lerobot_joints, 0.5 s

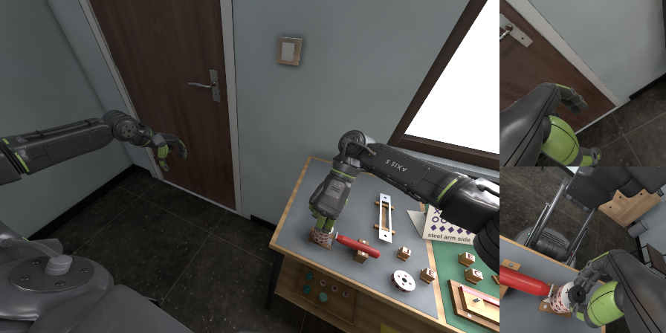R joints 87 7 -98 57 -56 99 62, 454 -18 79, 1 -1 -100, -98 20 -1, 19, tips 15 27 124, 24 63 125, 6 60 124, -10 42 56, -22 42 51. L joints 40 92 -49 98 85 -44 9, 450 509 105, 0 -1 -100, -100 1 0, 60, tips 15 -9 125, 24 -84 125, 6 -84 126, -10 -40 66, -22 -39 59. Torso joints 386. Base. Camera 97 41 559, 66 33 -67, 44 -90 0
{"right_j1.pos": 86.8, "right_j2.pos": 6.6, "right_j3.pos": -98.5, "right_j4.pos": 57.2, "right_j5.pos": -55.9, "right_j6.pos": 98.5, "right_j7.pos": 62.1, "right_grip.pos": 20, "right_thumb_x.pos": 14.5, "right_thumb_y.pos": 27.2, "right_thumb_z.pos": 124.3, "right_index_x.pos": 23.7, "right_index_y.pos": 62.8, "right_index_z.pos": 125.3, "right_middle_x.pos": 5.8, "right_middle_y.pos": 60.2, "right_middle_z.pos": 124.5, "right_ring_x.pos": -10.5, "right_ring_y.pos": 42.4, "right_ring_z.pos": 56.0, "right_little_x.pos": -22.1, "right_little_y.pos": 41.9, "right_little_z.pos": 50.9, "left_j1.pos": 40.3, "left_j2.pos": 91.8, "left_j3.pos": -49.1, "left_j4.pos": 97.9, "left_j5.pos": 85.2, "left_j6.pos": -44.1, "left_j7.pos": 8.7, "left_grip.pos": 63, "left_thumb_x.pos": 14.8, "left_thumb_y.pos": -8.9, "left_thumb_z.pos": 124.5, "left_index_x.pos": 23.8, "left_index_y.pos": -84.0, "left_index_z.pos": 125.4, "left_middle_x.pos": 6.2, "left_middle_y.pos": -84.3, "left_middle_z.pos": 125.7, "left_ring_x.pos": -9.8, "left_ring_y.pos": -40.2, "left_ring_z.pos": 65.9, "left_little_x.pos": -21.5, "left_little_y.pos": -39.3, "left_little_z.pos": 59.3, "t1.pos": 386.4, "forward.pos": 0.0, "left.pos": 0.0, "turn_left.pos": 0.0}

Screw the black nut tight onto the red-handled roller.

{"right_j1.pos": 88.5, "right_j2.pos": 28.1, "right_j3.pos": -100.5, "right_j4.pos": 86.6, "right_j5.pos": -59.1, "right_j6.pos": 55.9, "right_j7.pos": 120.3, "right_grip.pos": 5, "right_thumb_x.pos": 17.2, "right_thumb_y.pos": 40.9, "right_thumb_z.pos": 121.0, "right_index_x.pos": 23.0, "right_index_y.pos": 55.7, "right_index_z.pos": 123.0, "right_middle_x.pos": 6.3, "right_middle_y.pos": 54.3, "right_middle_z.pos": 121.6, "right_ring_x.pos": -10.7, "right_ring_y.pos": 42.6, "right_ring_z.pos": 55.8, "right_little_x.pos": -21.7, "right_little_y.pos": 41.9, "right_little_z.pos": 50.7, "left_j1.pos": 40.2, "left_j2.pos": 91.8, "left_j3.pos": -49.1, "left_j4.pos": 97.7, "left_j5.pos": 85.3, "left_j6.pos": -44.1, "left_j7.pos": 8.4, "left_grip.pos": 63, "left_thumb_x.pos": 14.8, "left_thumb_y.pos": -8.5, "left_thumb_z.pos": 124.5, "left_index_x.pos": 23.8, "left_index_y.pos": -85.0, "left_index_z.pos": 125.4, "left_middle_x.pos": 6.2, "left_middle_y.pos": -84.8, "left_middle_z.pos": 125.7, "left_ring_x.pos": -9.9, "left_ring_y.pos": -40.0, "left_ring_z.pos": 65.8, "left_little_x.pos": -21.0, "left_little_y.pos": -39.4, "left_little_z.pos": 59.4, "t1.pos": 386.6, "forward.pos": 0.0, "left.pos": 0.1, "turn_left.pos": 0.0}
